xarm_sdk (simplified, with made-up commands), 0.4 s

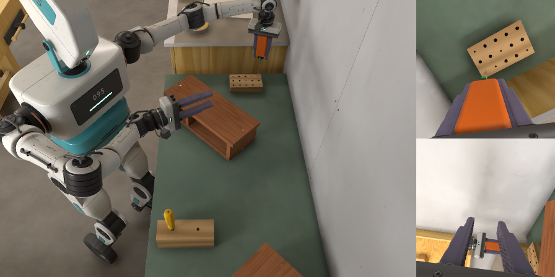R 400 241 318, 48 88 0, 0 0 -100, 40. L 357 728 164, 0 -1 -100, -97 -25 0, 42. Base. Camera 882 -467 1180, -35 51 -78, 83 56 -1
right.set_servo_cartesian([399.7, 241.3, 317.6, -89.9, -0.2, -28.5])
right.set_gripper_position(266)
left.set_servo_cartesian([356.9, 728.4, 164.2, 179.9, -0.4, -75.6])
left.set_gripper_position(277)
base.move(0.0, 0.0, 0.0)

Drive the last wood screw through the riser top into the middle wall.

right.set_servo_cartesian([399.5, 241.0, 317.7, -89.9, -0.2, -28.5])
left.set_servo_cartesian([356.9, 728.6, 185.7, 180.0, -0.4, -75.6])
left.set_gripper_position(211)
base.move(-0.2, 0.0, 0.0)
